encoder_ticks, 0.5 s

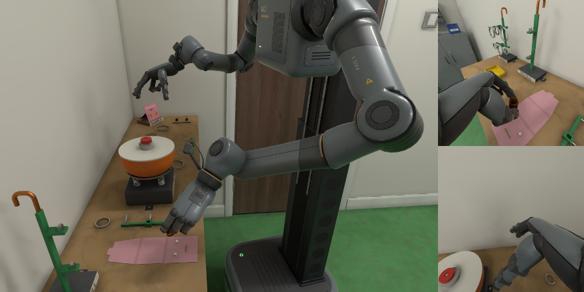R joints -5 47 -28 137 3 -68 98, 496 -176 294, 32 48 -81, 83 -56 0, 96, tips 17 -13 122, 29 106 123, 6 107 125, -13 40 66. L joints 1 58 -52 108 -16 -61 146, 488 290 95, 43 -26 -86, -49 -87 1, 6, tips 16 -30 123, 25 -61 124, 6 -45 64, -14 -42 56. Torso joints 803. Base. Camera 505 837 579, -22 -87 -44, -97 25 0
1986,2583,1735,3612,2082,1280,3165,96,17,-13,122,29,106,123,6,107,125,-13,40,66,2057,2706,1453,3279,1870,1356,3707,6,16,-30,123,25,-61,124,6,-45,64,-14,-42,56,803,0,0,2048

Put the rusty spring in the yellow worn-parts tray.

1986,2583,1734,3611,2081,1281,3165,96,17,-12,122,29,106,123,6,107,125,-13,40,66,2095,2708,1521,3131,1957,1389,3748,0,19,-39,121,24,-52,121,6,-45,63,-13,-43,56,803,0,0,2048
